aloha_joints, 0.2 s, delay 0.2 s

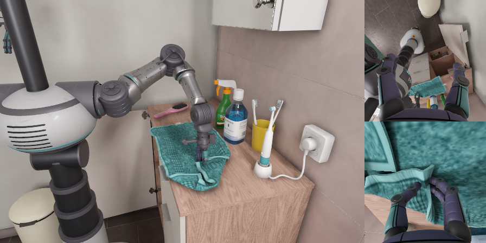R joints 121 41 -78 123 -96 45 13, -4 -448 839, -10 -2 -100, 98 15 -10, 10, tips 0 -12 97, 8 10 98, -8 8 98. L joints 161 32 56 83 144 109 22, 262 170 1188, 0 0 -100, 94 -34 0, 83, tips 0 50 96, 8 -49 97, -8 -49 97. Torso joints 287. Camera -618 -322 1290, 90 -8 -43, -10 -100 -1
[2.816, 0.567, 0.979, 1.456, 2.520, 1.908, 0.385, 1.00, 0.000, 0.050, 0.096, 0.008, -0.049, 0.097, -0.008, -0.049, 0.097, 2.112, 0.711, -1.366, 2.141, -1.668, 0.788, 0.223, 0.11, 0.000, -0.012, 0.097, 0.008, 0.010, 0.098, -0.008, 0.008, 0.098, 0.287]

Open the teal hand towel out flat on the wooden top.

[2.816, 0.567, 0.979, 1.456, 2.520, 1.908, 0.386, 1.00, 0.000, 0.050, 0.096, 0.008, -0.049, 0.097, -0.008, -0.049, 0.097, 2.113, 0.719, -1.370, 2.141, -1.666, 0.789, 0.214, 0.00, 0.000, -0.010, 0.096, 0.008, 0.000, 0.097, -0.008, 0.005, 0.097, 0.287]
